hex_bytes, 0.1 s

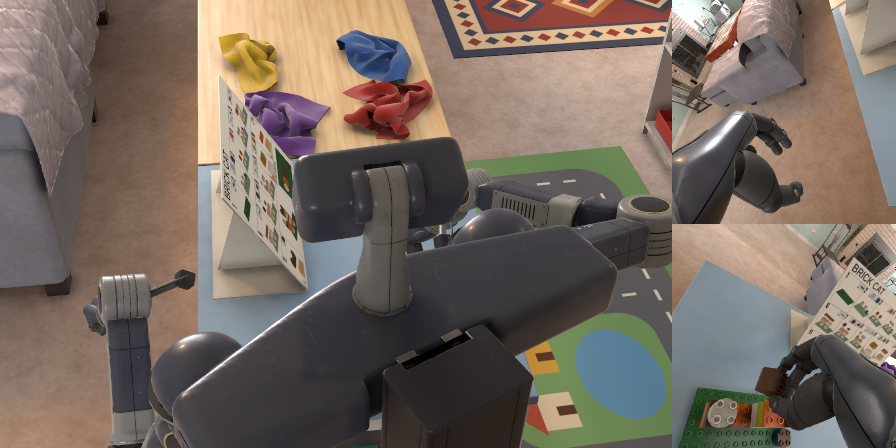R 99 1216 1229, 0 100 -1, -97 0 23, 10, tips 16 31 124, 22 71 126, 5 41 120, -10 43 56, -22 42 51. L -356 1174 1037, 0 100 0, 50 0 -86, 43, tips 15 -18 124, 24 -76 125, 6 -75 125, -10 -41 66, -21 -39 60. Base. Camera 2138, -1 66 75, 100 1 0

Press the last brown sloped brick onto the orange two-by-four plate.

83C850859807801972FFF8008008008008008008008008008008008008008008008008008008008008008BF800800800800800800800800800800800800800800800800800800
